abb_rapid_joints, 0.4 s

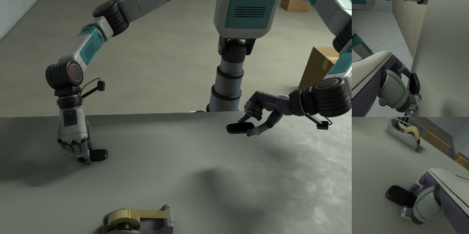R joints 18 63 -12 67 87 -52 -22, 502 -560 14, -4 17 -98, 100 2 -4, 16, tips 15 27 122, 15 80 123, 7 36 87, -8 31 78, -18 32 70. L joints 76 10 -83 56 130 -79 -152, 524 -126 111, 11 -72 -68, 99 14 0, 19, tips 14 -17 122, 16 -70 123, 7 -33 77, -8 -29 68, -17 -31 61. Torso joints 351. Camera 1108 -426 583, -79 14 -59, 13 99 6
T_ROB_R: MoveAbsJ [18.2,63.1,-12.2,66.8,86.6,-52.0,-21.8], vmax, fine, tool0;
T_ROB_R: g_MoveTo 15.5;
T_ROB_R: Set_thumb [15.1,27.5,121.9];
T_ROB_R: Set_index [15.4,79.8,123.0];
T_ROB_R: Set_middle [6.6,36.2,86.8];
T_ROB_R: Set_ring [-8.4,31.3,78.4];
T_ROB_R: Set_little [-18.2,32.4,70.3];
T_ROB_L: MoveAbsJ [76.1,9.6,-83.2,55.9,130.0,-78.6,-152.4], vmax, fine, tool0;
T_ROB_L: g_MoveTo 19.1;
T_ROB_L: Set_thumb [13.6,-17.1,121.7];
T_ROB_L: Set_index [15.7,-69.6,122.9];
T_ROB_L: Set_middle [7.1,-32.8,76.6];
T_ROB_L: Set_ring [-8.2,-29.2,68.3];
T_ROB_L: Set_little [-17.4,-30.7,61.2];
Set_torso [351.0];

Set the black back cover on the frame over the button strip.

T_ROB_R: MoveAbsJ [18.5,62.8,-12.6,66.3,86.4,-52.3,-21.9], vmax, fine, tool0;
T_ROB_R: g_MoveTo 0.3;
T_ROB_R: Set_thumb [16.0,33.4,119.9];
T_ROB_R: Set_index [15.4,71.3,123.0];
T_ROB_R: Set_middle [6.6,33.2,80.9];
T_ROB_R: Set_ring [-8.3,29.7,72.6];
T_ROB_R: Set_little [-16.8,31.0,64.5];
T_ROB_L: MoveAbsJ [76.1,9.5,-83.2,55.7,130.1,-78.7,-152.4], vmax, fine, tool0;
T_ROB_L: g_MoveTo 4.2;
T_ROB_L: Set_thumb [13.6,-23.1,120.8];
T_ROB_L: Set_index [15.7,-64.1,122.7];
T_ROB_L: Set_middle [7.0,-32.8,76.7];
T_ROB_L: Set_ring [-7.9,-29.0,66.5];
T_ROB_L: Set_little [-16.4,-31.1,61.8];
